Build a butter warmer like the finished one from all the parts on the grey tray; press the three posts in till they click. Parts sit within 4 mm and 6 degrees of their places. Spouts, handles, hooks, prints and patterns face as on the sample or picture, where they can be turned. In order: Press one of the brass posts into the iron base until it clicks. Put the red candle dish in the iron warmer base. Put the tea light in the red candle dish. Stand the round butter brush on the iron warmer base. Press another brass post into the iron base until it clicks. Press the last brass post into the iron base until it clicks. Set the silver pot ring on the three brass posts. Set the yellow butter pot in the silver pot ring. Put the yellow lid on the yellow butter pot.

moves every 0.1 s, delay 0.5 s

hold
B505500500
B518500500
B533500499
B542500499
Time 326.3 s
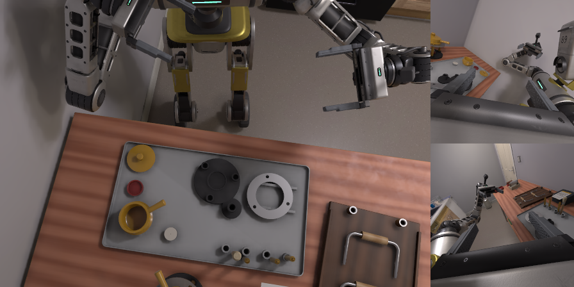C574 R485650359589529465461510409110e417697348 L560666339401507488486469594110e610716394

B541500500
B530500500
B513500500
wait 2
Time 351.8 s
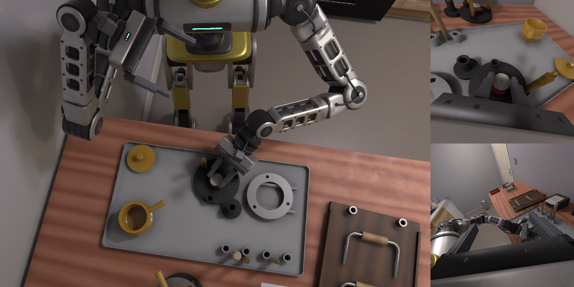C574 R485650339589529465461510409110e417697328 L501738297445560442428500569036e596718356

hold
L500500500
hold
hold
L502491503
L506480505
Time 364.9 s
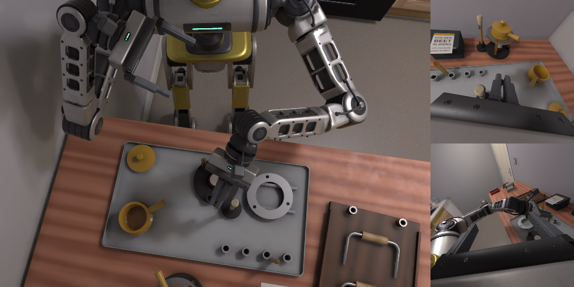C574 R485650339589529465461510409110e417697328 L499705278462560430412500548007e585698335

hold
L500500500
L500501500
L500504500
L500507500
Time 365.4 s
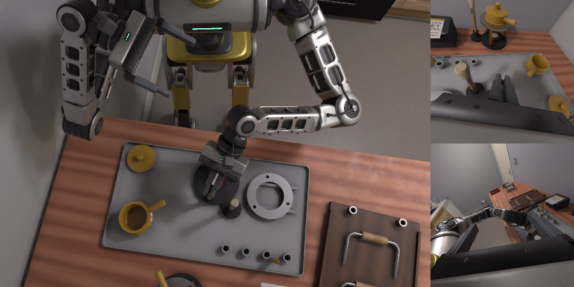C574 R485650339589529465461510409110e417697328 L496715283462560430412500548007e584704337

L500509500
L501510500
L501512500501500500500
L500513500502500499500
L500518501503500498500
L500525501505500497500
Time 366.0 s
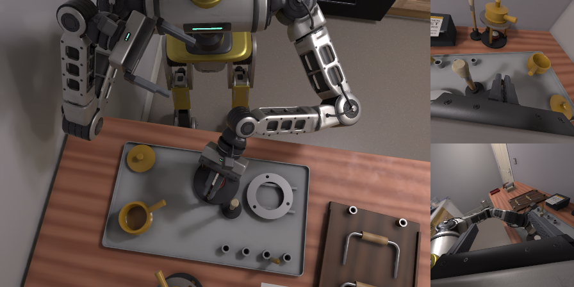C574 R485650339589529465461510409110e417697328 L496717283462560430412500548007e584705338

L501528501507500497500
L500529500
hold
L500528501
L500521500506500497500
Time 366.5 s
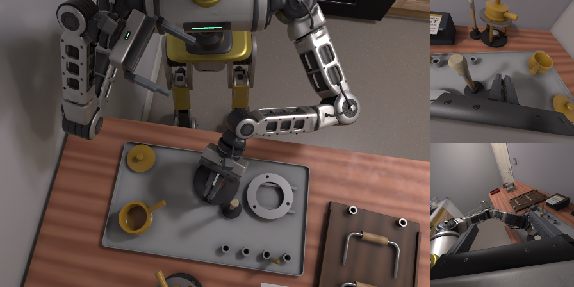C574 R485650339589529465461510409110e417697328 L496720283462559429412500548007e585707339

L500513500505500498500
L500505500503500499500
L500498500501500500500
L499496500
hold
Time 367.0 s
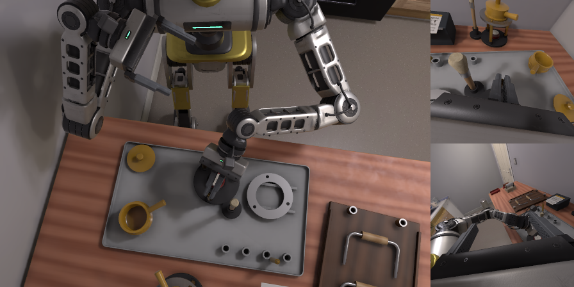C574 R485650340589529465461510409110e417698328 L496720283461559429412500548007e585708339

hold
hold
hold
hold
L500497500499500500519
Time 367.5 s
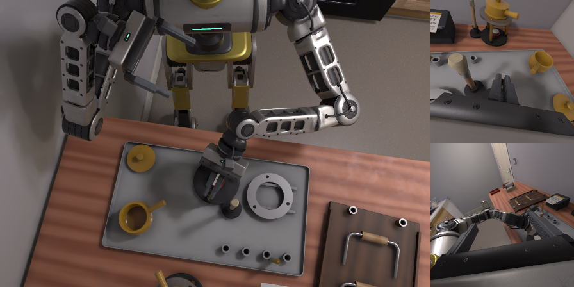C574 R485650339589529465461511409110e417697328 L496720283462560430412500548007e585707339

L500498500
hold
hold
hold
hold
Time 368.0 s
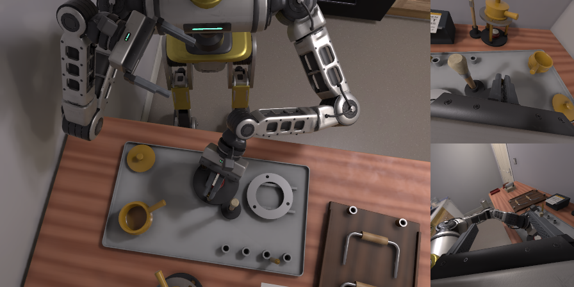C574 R485650339589529465461511409110e417697328 L496720283461560430412500548007e584707339

hold
hold
hold
hold
hold
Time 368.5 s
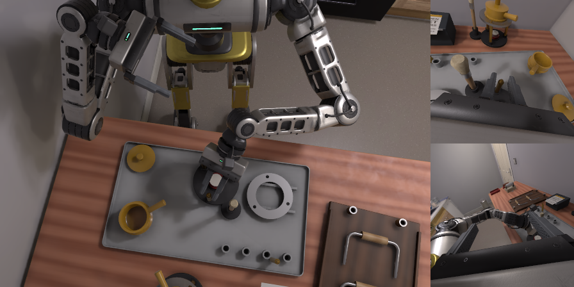C574 R485650339589529465461510409110e417697328 L496719283461560430412500548026e584707339

hold
hold
L500498500
L502491503e502492497
L504482507
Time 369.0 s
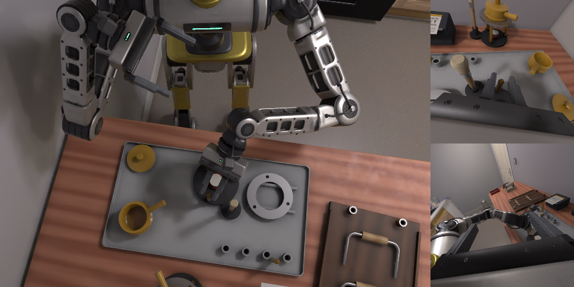C574 R485650339589529465461510409110e417697328 L496719283461560430412500548026e584707339

L507472508500499500500
L511465507
L526471499501498500500
L541482490501497500500
L548492484500497500500
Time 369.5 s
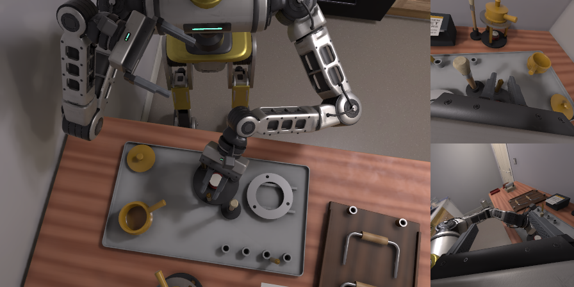C574 R485650339589529465461510409110e417697328 L497716284462560430412500548026e585706338

L548497480500497500500
L546501474500497500500
L542503468500497500500
L535504461500497500500e507496506
L528505456500497500500e499494497
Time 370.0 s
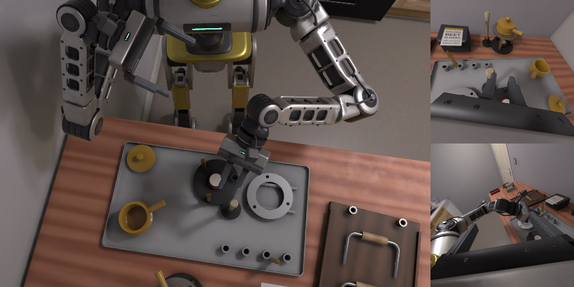C574 R485650339589529465461510409110e417697328 L511703283464560429411500545026e593698340

L523508454500497500500e492497491
L519512455500497500500
L513518460
L508523469499498499500
L503522481
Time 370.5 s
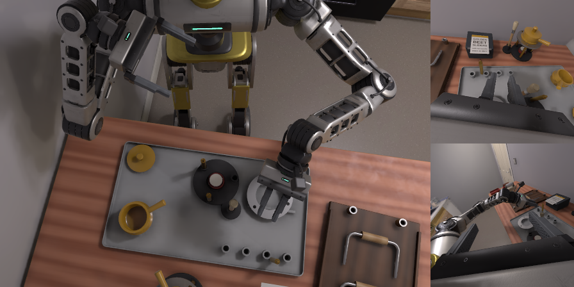C574 R485650339589529465461510409110e417697328 L532703269467560427409500541026e604696349

L500518490
L499510496500500500500
hold
hold
L499504498
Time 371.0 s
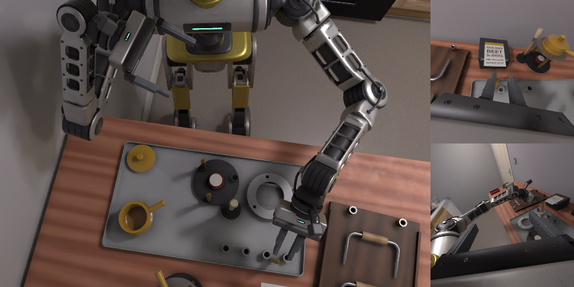C574 R485650339589529465461510409110e417697328 L541711246471560426407500536026e598697344

L499509496
L498512495
L497511496
L498510496
L499507496
L500504498
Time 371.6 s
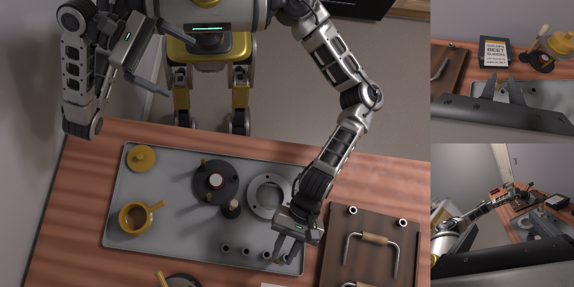C574 R485650339589529465461510409110e417697328 L541717243471560425407500536026e596699343

hold
hold
hold
L500500500500500500475
hold
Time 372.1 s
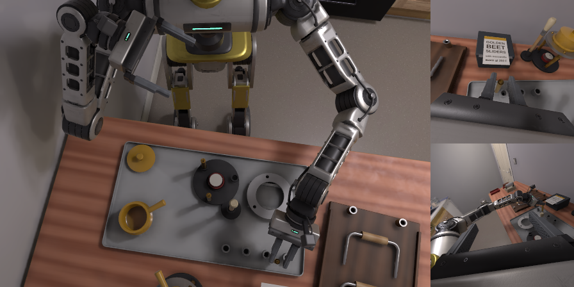C574 R485650339589529465461510409110e417697328 L540722241471560426407500536026e594701342

hold
hold
hold
hold
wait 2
L500491500
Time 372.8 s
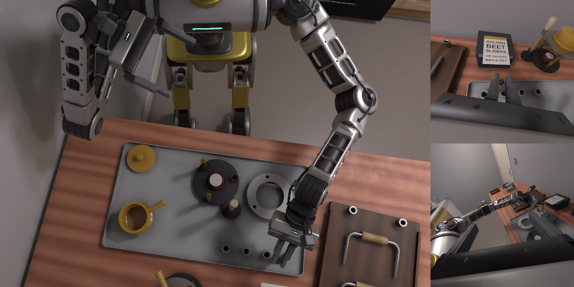C574 R485650339589529465461510409110e417697328 L540723241471560425407500536013e594701342

L498482502500502500500
L494478513500505500500
L488481526500509500500
L481486538500513501500
L479493544500516501500
L479497547500517500500
L479497547500518500500
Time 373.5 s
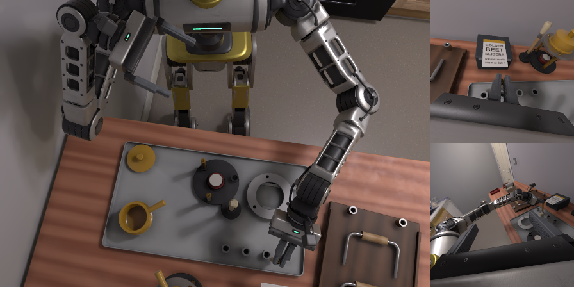C574 R485650339589529465461511409110e417697328 L539718242470560426408500538007e594699341

L478498547500518500500
L478498547500518500500
L479497548501517500500
L479497548501515500500e510494510
L481501544500512500500e507498509
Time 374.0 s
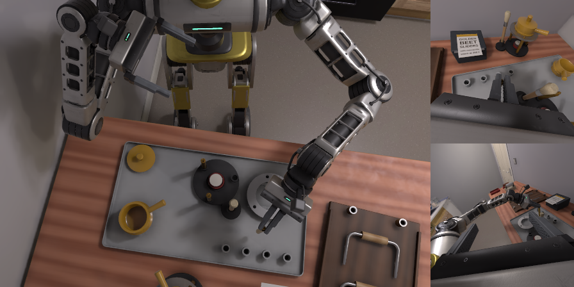C574 R485650339589529465461510409110e417697328 L529712264451560436421500561007e603698349

L484505536500509500500e505502508
L490509524500505500500
L495511513
L498508505
hold
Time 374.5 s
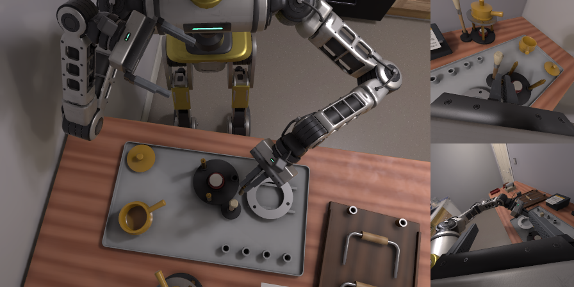C574 R485650339589529465461511409110e417697328 L519711287436560453441500581007e609697356

hold
hold
L500503500
L499507500
L500510499
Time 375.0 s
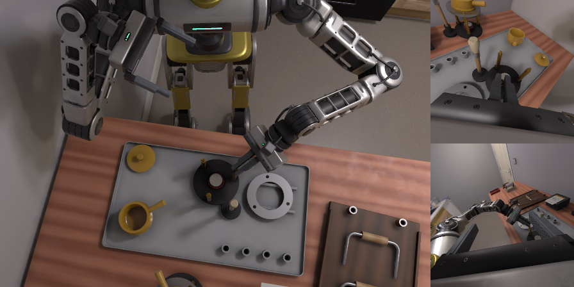C574 R485650339589529465461510409110e417697328 L514715299432560458448500585007e611699359

L500510499
L501516500501500498500
L502523500503500496500
L502529500504500494500
L502534501506500493500
L503538501
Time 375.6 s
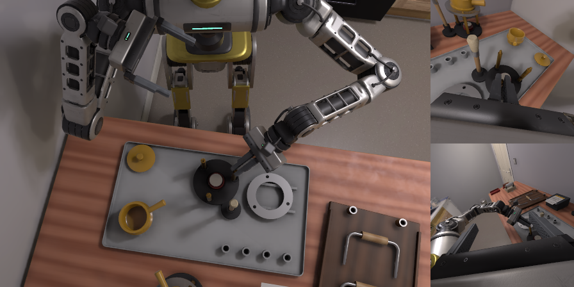C574 R485650339589529465461510409110e417697328 L514717299431559458448500585007e611700360

L503540501508499492500
L503541502
L500502497500500500500
hold
L499502496
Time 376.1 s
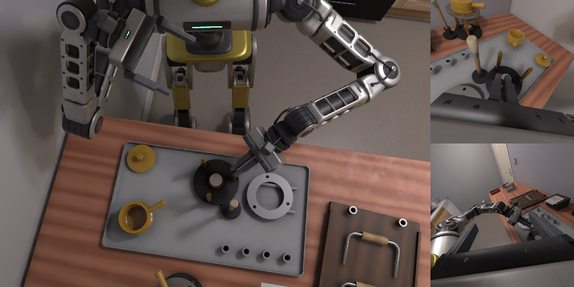C574 R485650340589529465461510409110e417697328 L513717299431557457448502586007e611700360

R500499501
hold
hold
hold
hold
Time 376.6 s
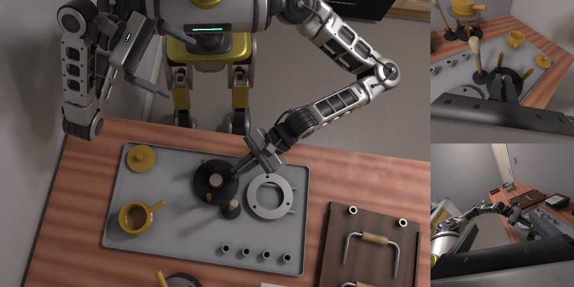C574 R485651338589529465461511409110e417698328 L513717298430556456448502586007e611701361

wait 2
L501500500
L501498500501500499500
L501497501502500499500
L501497503503500498500
L501499503503500498500
L501500502502500499500
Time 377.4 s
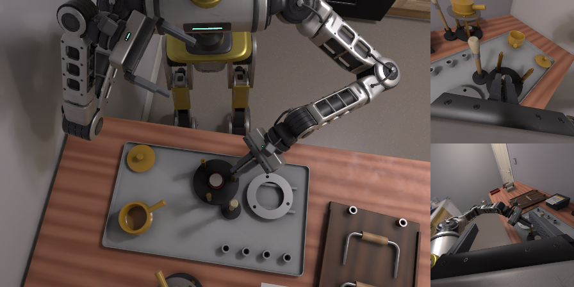C574 R485650339589529465461510409110e417697328 L513717298430556456448502585007e611701360

hold
hold
hold
L499501501
L499502501
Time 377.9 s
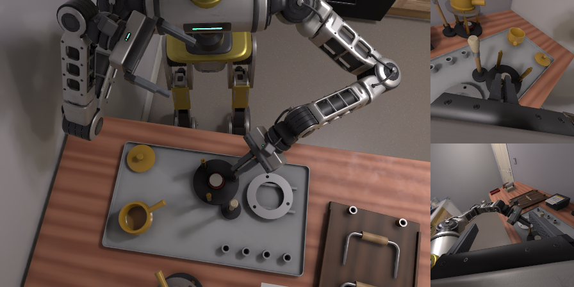C574 R485650339589529465461510409110e417697328 L514716299432560459448500586007e611700359

L499503500
L500504500
L500505500
L500505500
L500503500
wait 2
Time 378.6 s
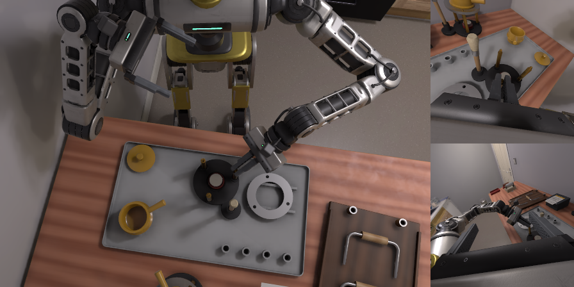C574 R485651339589529465461510409110e417697328 L514717299432561459448500585007e611700359

L500506501501500499500
L500513501501500498500
L501516501502500497500
L501522501503500496500
L500525501504500495500
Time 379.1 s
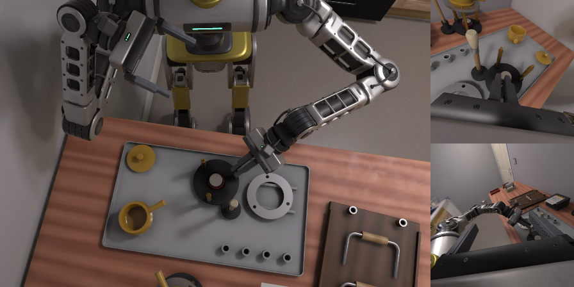C574 R485651339589529465461510409110e417697328 L514719299432560459448500585007e611701360

L501528501
hold
L501527501
L500521501505500496500
L500513501504500497500
